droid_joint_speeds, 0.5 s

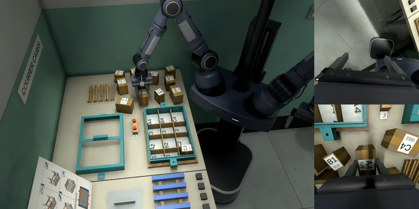R joints 34 17 -17 119 -16 30 -80, 272 -458 79, 0 0 -100, 69 -73 0, 53. L joints -17 -14 -21 113 -26 80 1, 289 332 311, 0 0 -100, 0 -100 0, 110. Torso joints 578. Base. Camera 1108 196 1135, -56 -37 -74, -55 84 0

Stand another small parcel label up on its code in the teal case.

[-0.57, -0.23, 0.13, 0.01, -0.22, 0.42, 0.83, 0.55, 0.00, 0.00, 0.00, 0.00, 0.00, 0.00, 0.00, 0.00, 0.000, 0.000, 0.000, 0.000]
